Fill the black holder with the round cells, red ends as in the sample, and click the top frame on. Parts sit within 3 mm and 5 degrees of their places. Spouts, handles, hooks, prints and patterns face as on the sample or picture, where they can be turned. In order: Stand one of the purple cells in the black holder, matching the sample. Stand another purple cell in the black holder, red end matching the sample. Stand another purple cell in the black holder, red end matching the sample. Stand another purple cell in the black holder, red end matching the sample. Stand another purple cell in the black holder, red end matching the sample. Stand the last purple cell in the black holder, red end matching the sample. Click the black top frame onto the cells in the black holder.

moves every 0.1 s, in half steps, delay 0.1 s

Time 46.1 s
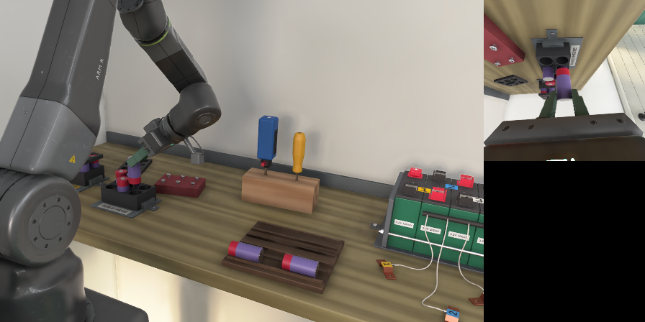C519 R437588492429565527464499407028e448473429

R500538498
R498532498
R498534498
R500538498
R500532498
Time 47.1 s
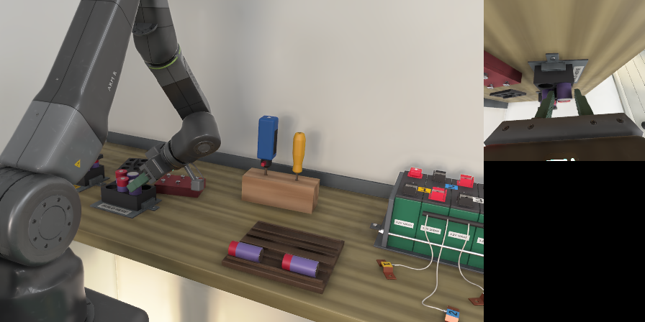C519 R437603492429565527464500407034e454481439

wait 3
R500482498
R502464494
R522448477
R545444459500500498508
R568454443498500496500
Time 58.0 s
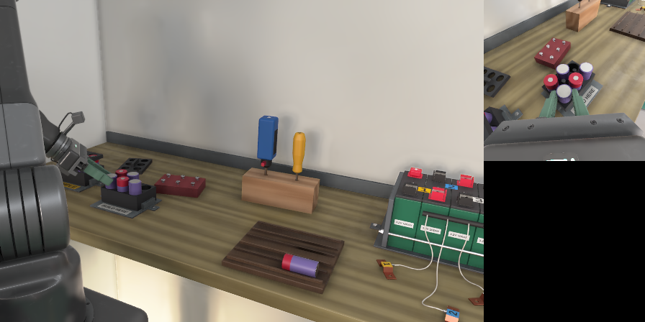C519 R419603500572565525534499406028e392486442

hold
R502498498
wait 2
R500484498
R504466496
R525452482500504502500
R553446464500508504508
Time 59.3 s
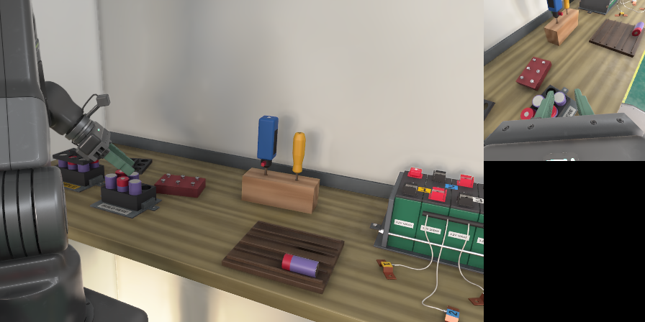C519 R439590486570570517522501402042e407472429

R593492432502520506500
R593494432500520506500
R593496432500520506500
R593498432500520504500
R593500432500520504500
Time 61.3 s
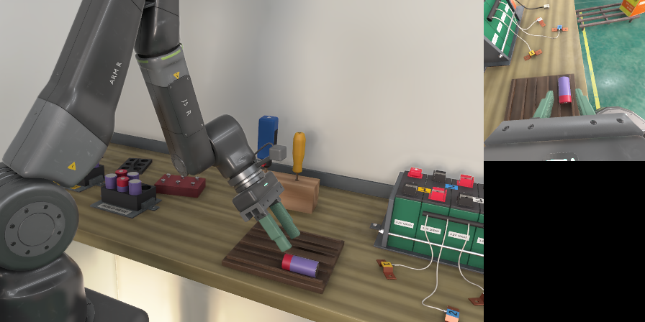C519 R526600424559576473459500409042e466472416

hold
hold
hold
R498498500
R496498500
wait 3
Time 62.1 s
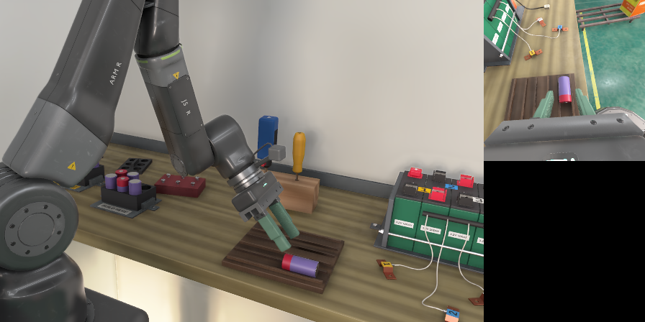C519 R525600424560576474459500409042e466472416

R500512500498500500500
R500524500
R500538500
R498544498
R498536498
R498522500
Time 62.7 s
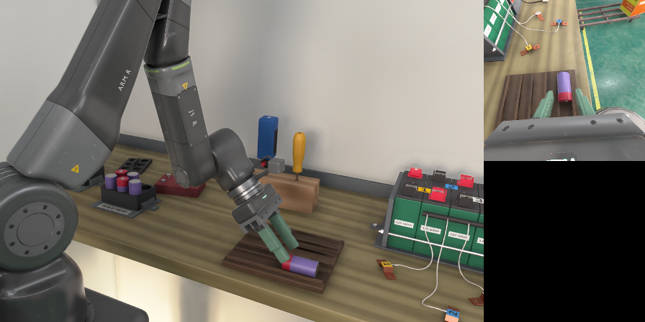C519 R526608424560576473459499409042e472477421

R498510500
hold
hold
R498498500500500500460
R498498500500500500460
R500498500500500498460
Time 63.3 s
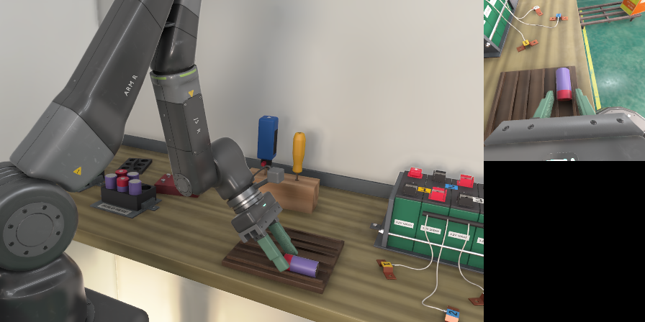C519 R526611424559576473459499409042e475480423

hold
R498500498500500500490
R498500498500500500490
R498500498500500500490
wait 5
R496484502
R492468505500500504500
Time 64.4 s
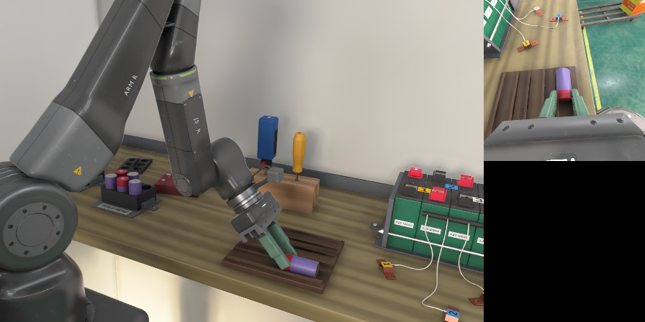C519 R526611425560575473459500409028e475480423

R479448517497498512500
R464438530496496522500
R451440543496494532500
R442450548495492536500
R438458554495490538500
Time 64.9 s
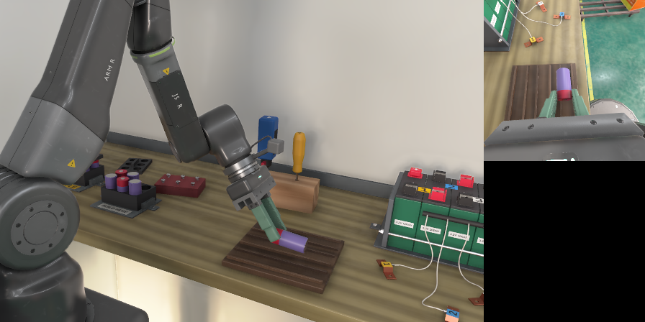C519 R519598430548583473462492408028e458470418

R436464556495490538500
R436468558497490540500
R434472557499490540500
R434474557499490538500
R434476557499490538500
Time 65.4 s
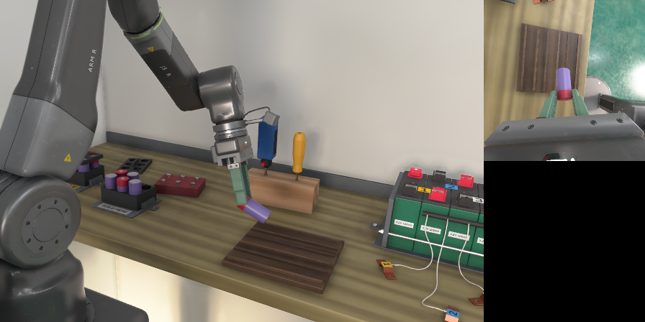C519 R502589446519595474477478405028e448466415

R434478557501490538500
R434480557501490538500
R434482555501490538500
R436484558503490538500
R436486558505492538500
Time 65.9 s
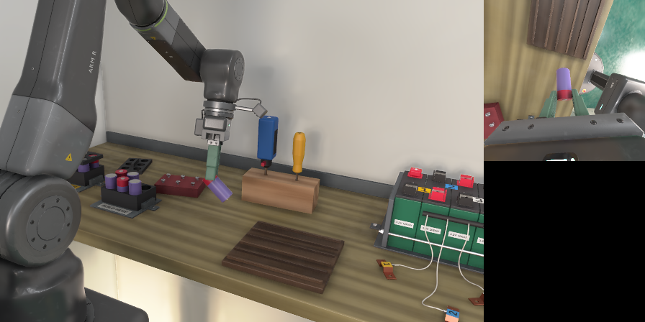C519 R484584462488596475495475403028e447468420

R434488557505492538500
R432488557505492538500
R434490557505492536500
R434494557507492537500
R434496557507492537500
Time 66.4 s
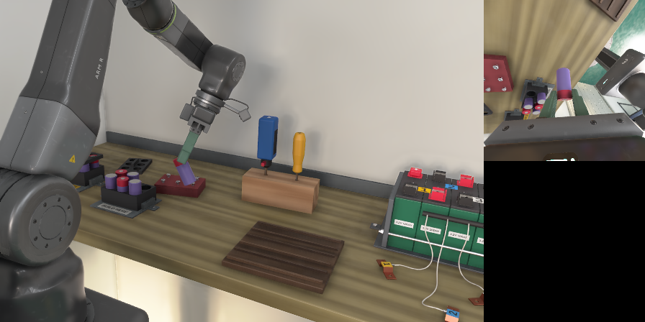C519 R466580478458588478512481402028e448473429

R434498557509492539500
R434502557509492537500
R434508555510494535500
R438516554508496529500
R457522539505498518500
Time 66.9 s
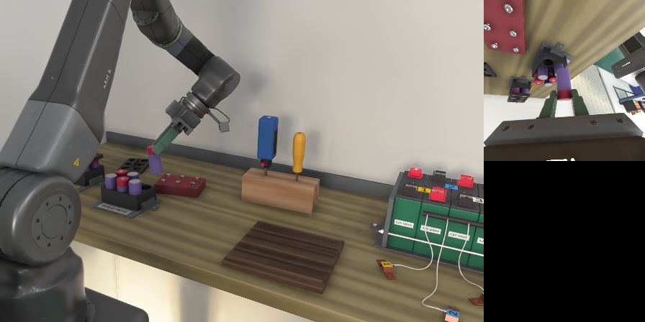C519 R447580494432571481524496403028e450481441

R476522520
R490514505
hold
hold
hold
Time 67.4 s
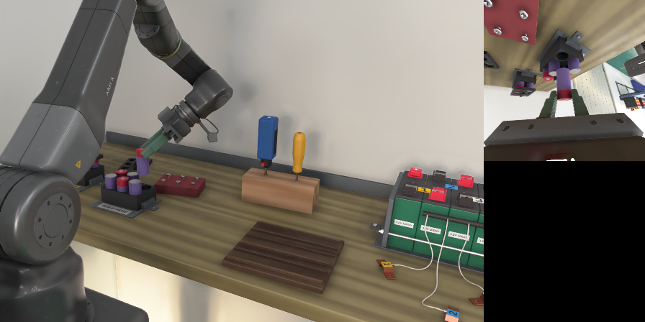C519 R440584500427566481525500403028e449486447

hold
hold
R502500496
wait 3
R500508500
R502520500500500502500
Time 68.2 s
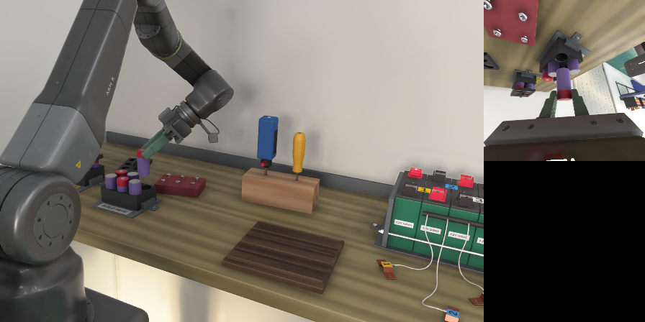C519 R441585500427566481525500403028e450486447

R502534500
R500540500
R498538498
R500532498
R500534498
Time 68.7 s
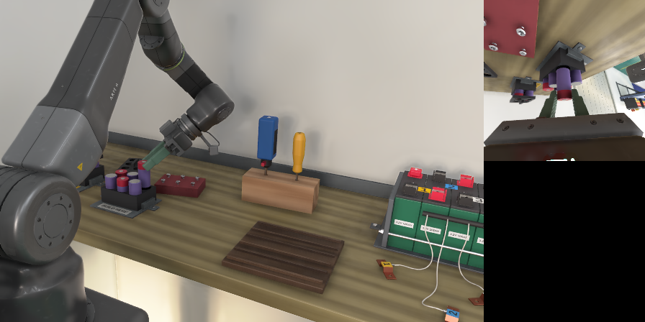C519 R441594500426565481525500403028e451491451

R500538498
R500532498
R500520498502500500510
R500508498502500500506
hold
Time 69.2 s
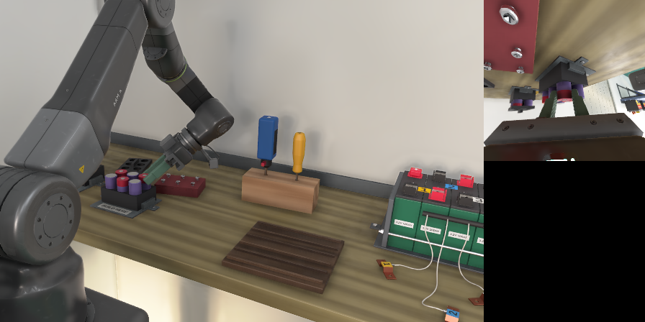C519 R441602500426565481525501403028e453495455

hold
hold
R498498498
hold
hold
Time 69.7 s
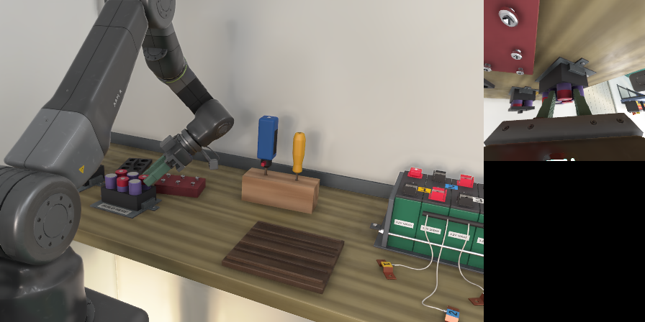C519 R441602500426565482525501403034e453495455

hold
R500482498
R500466502
R493456518506496496500
R485456537515490491486
R482468549523484488500
